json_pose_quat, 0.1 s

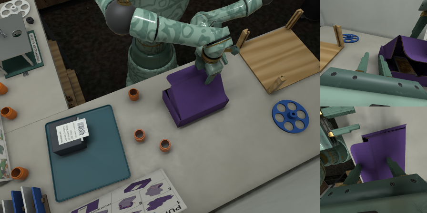R 499 8 167, -8 1 -100, 100 0 -8, 74. L 465 131 113, 98 0 -22, -1 -100 -4, 28. Camera 851 -346 907, -36 18 -92, 42 91 1
{"right": {"position": [0.499, 0.008, 0.167], "rotation": [0.030, -0.705, -0.708, 0.026], "gripper": 0.074}, "left": {"position": [0.465, 0.131, 0.113], "rotation": [0.011, -0.781, 0.016, -0.624], "gripper": 0.028}}

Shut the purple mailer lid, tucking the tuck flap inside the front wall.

{"right": {"position": [0.500, 0.008, 0.166], "rotation": [0.030, -0.705, -0.708, 0.024]}, "left": {"position": [0.502, 0.162, 0.114], "rotation": [-0.004, -0.863, 0.046, -0.503], "gripper": 0.042}}
